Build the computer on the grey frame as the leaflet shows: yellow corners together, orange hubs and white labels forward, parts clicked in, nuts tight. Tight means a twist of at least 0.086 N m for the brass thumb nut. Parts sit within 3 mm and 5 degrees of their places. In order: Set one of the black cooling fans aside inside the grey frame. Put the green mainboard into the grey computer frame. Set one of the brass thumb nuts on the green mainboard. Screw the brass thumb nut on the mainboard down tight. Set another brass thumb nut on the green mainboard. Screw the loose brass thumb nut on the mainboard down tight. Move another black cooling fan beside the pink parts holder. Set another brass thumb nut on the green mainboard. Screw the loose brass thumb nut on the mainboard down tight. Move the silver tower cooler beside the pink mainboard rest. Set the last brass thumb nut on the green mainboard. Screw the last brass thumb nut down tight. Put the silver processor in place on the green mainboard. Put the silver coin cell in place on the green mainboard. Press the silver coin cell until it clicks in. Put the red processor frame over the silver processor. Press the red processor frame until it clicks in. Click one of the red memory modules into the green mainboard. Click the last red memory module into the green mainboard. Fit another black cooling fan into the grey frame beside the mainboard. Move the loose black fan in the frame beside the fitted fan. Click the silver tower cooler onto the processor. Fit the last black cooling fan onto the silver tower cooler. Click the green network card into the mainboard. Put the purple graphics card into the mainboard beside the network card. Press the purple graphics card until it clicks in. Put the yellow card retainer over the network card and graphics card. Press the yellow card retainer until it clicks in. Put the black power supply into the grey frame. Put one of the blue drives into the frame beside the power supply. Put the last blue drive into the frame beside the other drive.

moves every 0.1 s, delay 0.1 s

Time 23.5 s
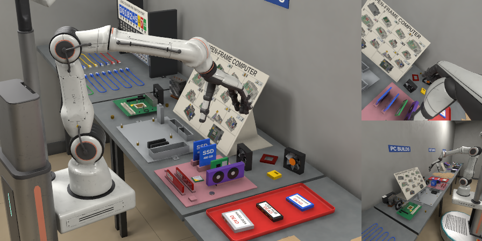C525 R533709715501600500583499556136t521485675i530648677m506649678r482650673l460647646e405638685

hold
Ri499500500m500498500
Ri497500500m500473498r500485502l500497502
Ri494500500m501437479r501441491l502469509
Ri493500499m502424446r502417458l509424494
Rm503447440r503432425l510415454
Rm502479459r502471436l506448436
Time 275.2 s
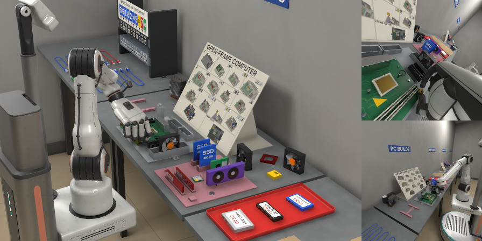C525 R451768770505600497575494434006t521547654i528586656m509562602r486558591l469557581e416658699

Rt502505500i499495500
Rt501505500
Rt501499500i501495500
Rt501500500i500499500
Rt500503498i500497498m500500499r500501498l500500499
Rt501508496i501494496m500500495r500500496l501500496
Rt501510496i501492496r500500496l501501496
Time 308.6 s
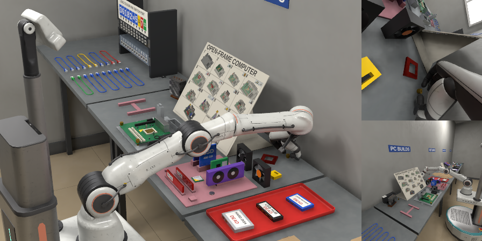C525 R605771749541586530440501580013t524542654i524591657m509562605r486557593l469555585e506712667

R499500499
R499501499
R500501499
R499501500
R499502500
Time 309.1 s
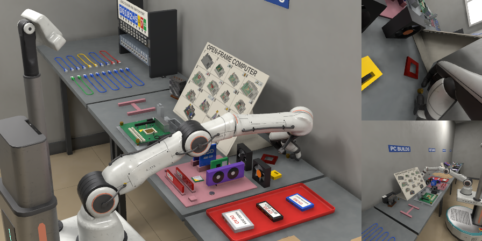C525 R605772749541586530440501580013t524542654i524591657m509562605r486557593l469555585e506712667

R499501500
R499501499
R499502499
R499499499
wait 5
Rt500503500i500497500
Rt500505500i500495500
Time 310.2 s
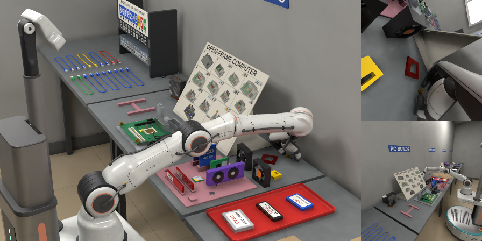C525 R605773749541586530440501580013t524542654i524591657m509562605r486557593l469555585e506712667

hold
Rt500503500i501495500
Ri501495500
Rt500502500i501495500
Rt500503500i500495500
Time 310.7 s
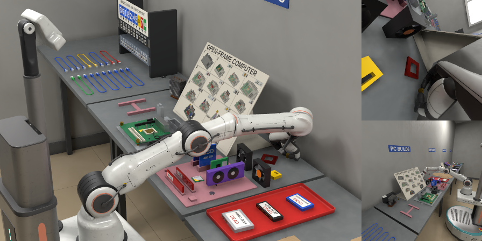C525 R605772749541586530440501580004t524548654i526584657m509562605r486557593l469555585e506712667

Rt500499500i500499500
Rt500501499i500498499m500500499r500500499l501501499
Rt501504497i501496497m500500495r500500496l501501496
Rt501506497i501494497
Rt501504498i501496498m500500495r500500496l501501496
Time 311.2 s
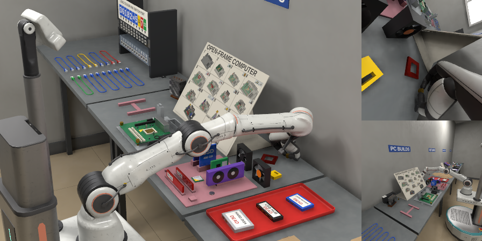C525 R605773749541586530440501580001t524549654i526582656m509562602r486557591l470556582e506712667

R499500500t500503500i500498500m500500496r500500496l501501496
Rt501502500m500500496r500501496
Rm500500496r500501496l500500497
Rt501504499m500500496r500501497l500501497
Rt501505498i501497499m500500496r499501497l500501497
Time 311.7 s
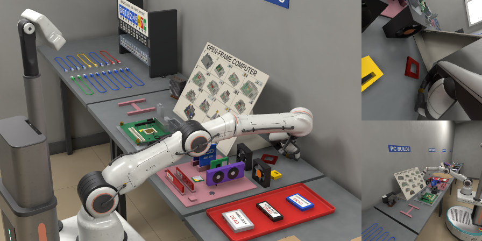C525 R605773749541586530440501580002t524548654i526581656m509562595r486558585l470557577e506712667

Rt501507497i501495498m500501497l500501498
Rt502513494i502489495m500501499r499502499
R499499499t503520490i503482490r500502499
Rt503520490i503481489m500501499r500502498
Rt503519492i503482491m500501498r500502498l500501498
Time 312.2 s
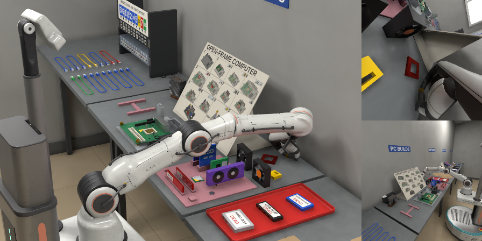C525 R605773749541586530440501580000t524551653i526580655m509563592r486560582l469558574e506712667

Rt503514495i501487494m500501496r500501497
Rt505512495i493490495r500501498l500501498
R500502500t508516493i493488494m500500499
R500491500t507516492i500486492
R498481499t504512494i502490495m500501499r499501499
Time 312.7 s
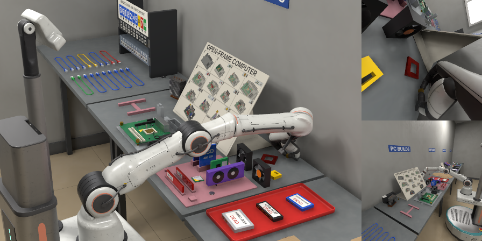C525 R605772749541586530440500580000t524550654i526580656m509564588r486561579l469560572e506712667

R492477494t503509496i501492496
R485479489m500500499
R485476489m500499501
R488470491t502512495i502490495
R487459492500502501500t502514494i503488494l501500501
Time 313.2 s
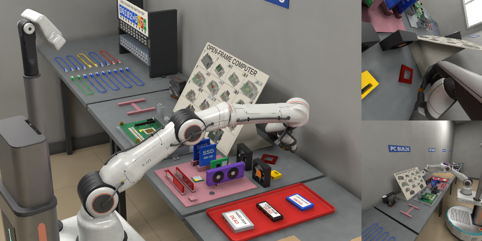C525 R600760745541586530440501580001t526550654i526580656m509564588r485562579l468560571e501700664

R484452492500505501500t502516493i503486492
R478457490500508501500t503518492i503483491
R472467488501510501500t503520490i502481489
R469473488501512501500i503480488
R466474490501514501500
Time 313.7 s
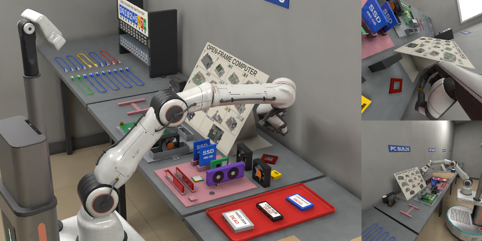C525 R589739740544586526452499588000t523552653i532580657m509564588r485562579l469560572e487681659

R462474493501515501500
R457479504501517500500
R454488518501519500500
R454499531501519500500
R460507538501517500500
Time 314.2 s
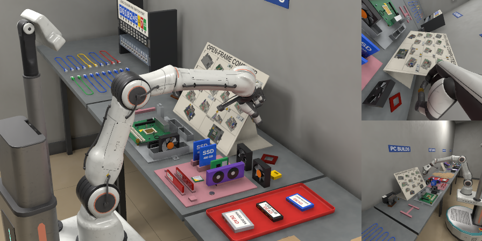C525 R567729742550586512483495599000t524551653i526580656m509564588r485562579l469560572e458663651

R466510537502514500500
R472509532502511499500
R476508528501510499500
R477508527501510500500
R478506526501509500500
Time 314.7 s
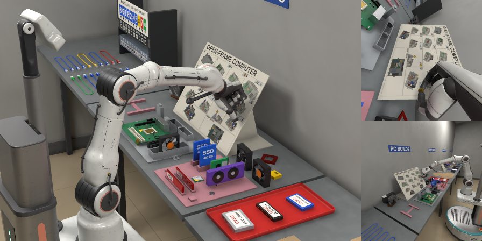C525 R551735760552585501508493599000t524551653i526580656m509564588r485562579l469560572e448660653

R479507525502509499500
R479507525502509499500
R478507525501509500500
R478506525501510500500
R478507527502510499500
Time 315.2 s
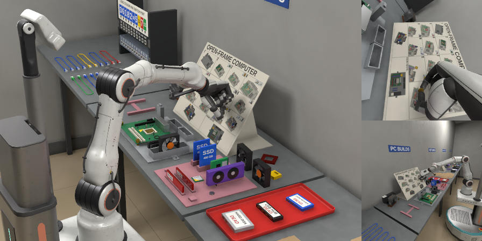C525 R539739774551586494526491596000t524551653i526580656m509564588r485562579l469560572e446662659

R475509531502511499500
R468511538502514499500
R465512542502516499500
R464512543502517499500
R467512539501515499500
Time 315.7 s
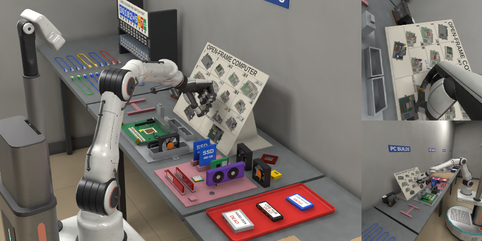C525 R522745793549586484549488586000t524551653i526580656m509564588r485562579l469560572e445667675

R472510533501512499500
R479507524501509499500
R486504516501506499500
R492502509501503500500
R498500502500501500500
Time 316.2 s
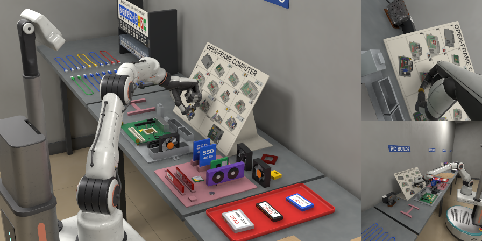C525 R510750808546586476565486575000t524551653i526580656m509564588r485562579l469560572e442680694

Rt505518492i504483490
Rt504513494i503487492m500501499l500500499
Rt503509497i499490495m500501498r500501498
Rt504508497m500500499r500500499
Ri500491495m500500501l501500500
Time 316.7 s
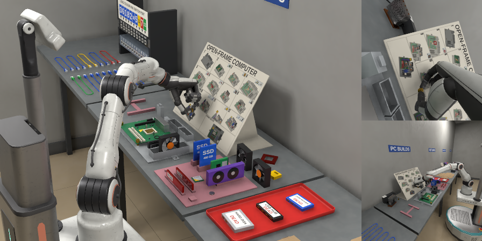C525 R510750808546586476565486575001t525551654i526581656m509565587r485562578l468560571e442681695

Rr500500501l501500501
R500498499
hold
hold
R500499498
B496500500
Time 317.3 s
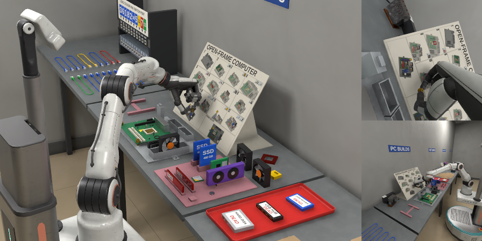C525 R510750808546586476565486575001t527550654i526581656m509565588r486562579l468560572e442681695

B485499500
B471498500
B457497500
Rt500509496m500499501 B448497500
B443497500
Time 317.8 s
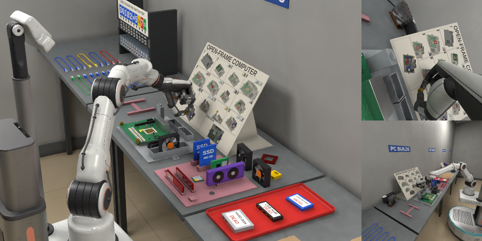C525 R501750801546586476565487575001t527550654i526581656m509565588r486562579l468560572e433680688

B442497500
B444497500
B449497500
B460497500
B473498500
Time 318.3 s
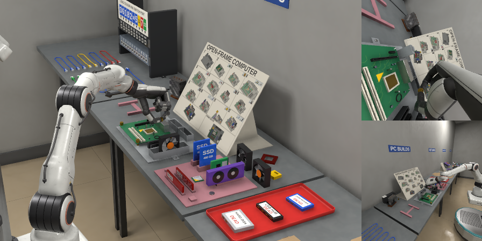C525 R476750782546586476565486575001t525550654i526580656m509564589r486562579l468560572e408680669

B487499500
hold
hold
hold
hold
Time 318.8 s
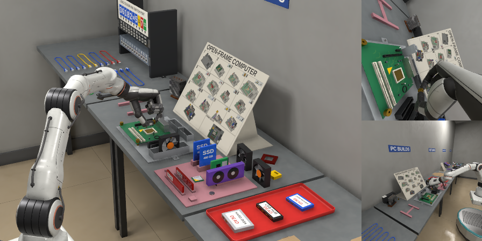C525 R471750778546586476565486575001t525550654i526580656m509564589r486562579l468560572e403681665

R507500502
R517503507
R527507511
R533508514501500500500t502510496i502490495
R532507514
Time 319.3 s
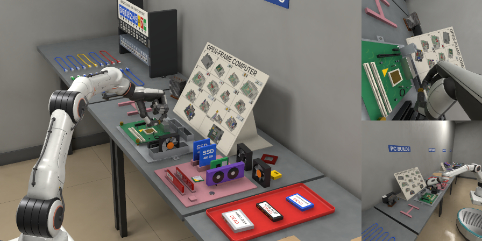C525 R478752781546586475565487575001t525550654i526580656m509564589r486562579l468560572e406685669

R527506511t502513495i502488494r500499500
R515507506t502515493i502486492
R506508501t502517492i503484491
R500504499t503519491i504482490
Rt502515493i503486492m500500499r500501499
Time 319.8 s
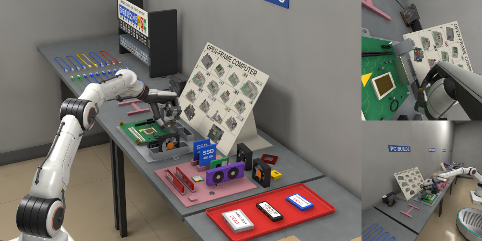C525 R489757786545586476565487574000t525551654i526580656m509564589r486561579l468560572e412694675

Rt502510496i502490495m500501498r500501498l500500499
Rt501508497i501491496r500501499
R499501499i501491496l501500500
R499508499t501509496m500499501
R499515498
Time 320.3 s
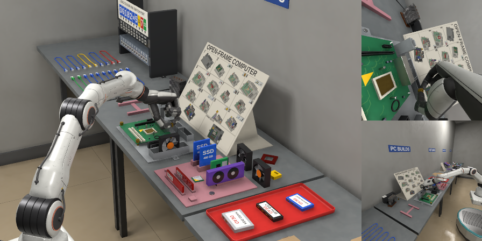C525 R489757786546586476565486575001t525550654i526581657m509565587r486562578l468560571e411694675

R499517498
R500511499
R500506499
hold
hold
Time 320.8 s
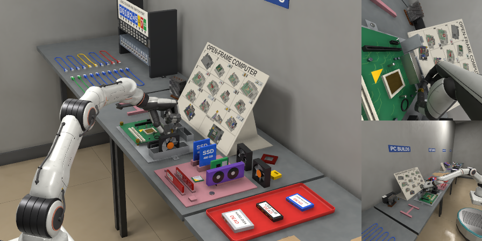C525 R489765786546586476565486575001t525550654i526581657m509564588r486562578l469560571e412695675

hold
hold
R500499499
R499501498
R499501498
R499502499t502510496i502490495r499499501l501499501
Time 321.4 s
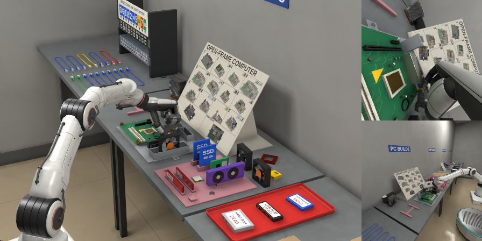C525 R489765786546586476565486575000t525550654i526581657m509564588r486562578l469560571e412695675

R500502499t502512495i503488493
Rt502514494i503486492
Rt503516493i503484491
Rt504518492i503482490
Rt504520490i503480488
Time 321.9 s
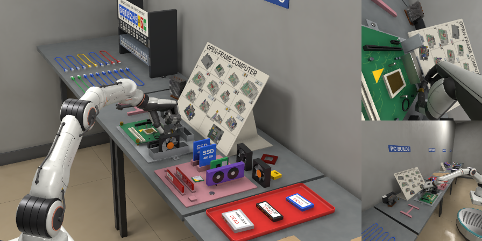C525 R489765786546586477565486575000t524551654i527580656m509564588r485561580l469559572e412695675

hold
Ri504481489
hold
Rt505518492i503482489r500501499
R500499499t504514494i503486492m500501499r500501498l500501499
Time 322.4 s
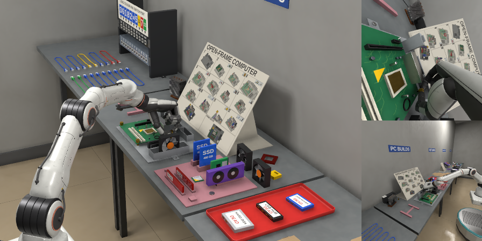C525 R488766786546586476565486575000t523551653i526580656m509564588r485561580l469559572e412695676

R500500499t503512495i502488493r500501499
R500501499t503515494i503486492
Rt503514494m500500501
Rt503515493l501500501
Rt503517492i503484491
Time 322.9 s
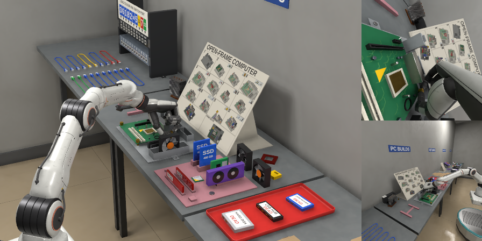C525 R488767786546586476565486575000t524551654i526580656m509565588r485562579l468560571e412695676

Rt504520491i504482489
Rt503516493i503485492
Rt501505498i501495498
Rt500499500i501500500l500500499
Rt500499500i499501500l500500499
Rt500499500i499502500l501500500
Rt500498500i499502500l500500501
Rt501497499i500503499
